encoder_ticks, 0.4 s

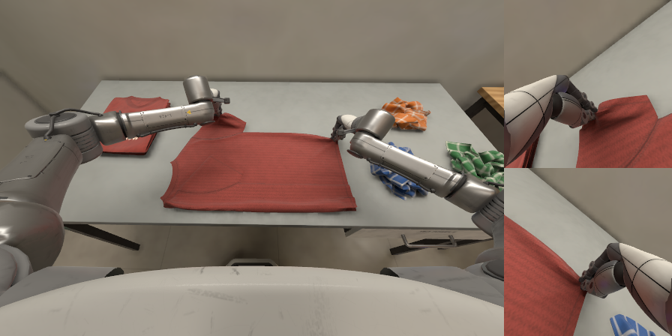R joints 27 58 -47 106 24 -56 59, 655 -350 837, 7 0 -100, 100 -1 7, 0, tips 18 45 134, 26 54 136, 7 50 134, -11 51 132. L joints 59 41 -74 89 30 -60 75, 764 150 872, 7 0 -100, -100 1 -7, 0, tips 18 -49 133, 28 -58 137, 6 -45 130, -12 -51 131. Torso joints 750. Base. Head 0 57. Camera 126 -1 1435, 54 0 -84, 0 -100 0
2354,2711,1517,3254,2325,1414,2716,0,18,45,134,26,54,136,7,50,134,-11,51,132,2717,2517,1211,3061,2386,1367,2900,0,18,-49,133,28,-58,137,6,-45,130,-12,-51,131,750,0,0,2048,2048,2700

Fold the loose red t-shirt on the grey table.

2315,2724,1539,3295,2267,1424,2746,0,24,88,108,17,28,121,5,38,127,-11,51,132,2703,2575,1217,3202,2323,1303,2965,0,24,-90,108,17,-26,121,6,-42,129,-12,-51,131,750,0,0,2048,2049,2700
